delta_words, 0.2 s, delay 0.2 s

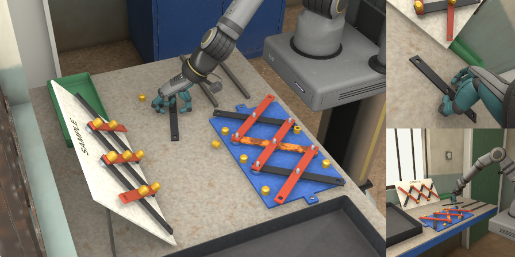R -37 829 992, 0 100 0, -100 0 -7, 19, tips 14 17 91, 14 62 92, 5 36 62. Base. Camera 830, 1 66 75, 100 -2 0

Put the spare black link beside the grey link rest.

R down 9 open 1t500500500i499500500m500500500 B500500500
